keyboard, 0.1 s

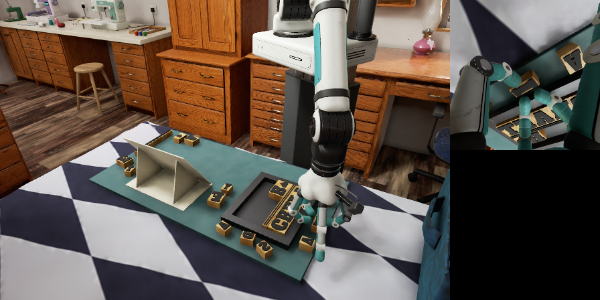R 199 536 547, 0 100 0, -87 0 49, 28, tips 0 -22 132, 113 -37 129, 13 17 133, -13 17 133, -112 -37 129. Base. Camera 567, -2 52 86, 100 4 0

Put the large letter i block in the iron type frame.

> f1 x14 thumb 0 3 -1 middle -1 -2 -1 ring 1 -2 -1
